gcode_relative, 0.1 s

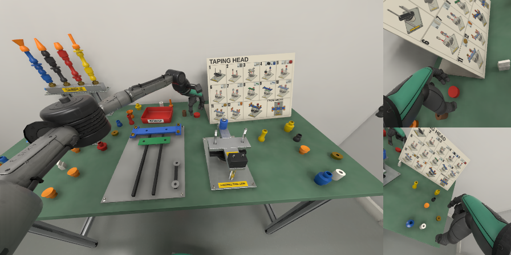R 459 -378 216, -1 0 -100, 98 18 -1, 53, tips 15 0 124, 15 93 125, 6 44 74, -10 40 66, -22 39 60. L 720 123 36, -1 0 -100, -86 50 1, 55, tips 15 -12 125, 24 -82 125, 6 -82 126, -10 -40 66, -21 -39 60. Base. Head 12 31. Camera 165 19 404, 74 18 -65, 20 -98 -4

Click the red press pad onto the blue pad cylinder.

T2 G91 G1 X0.2 Y-0.2 Z-1.6 A0.0 B0.0 C0.0 S55.4
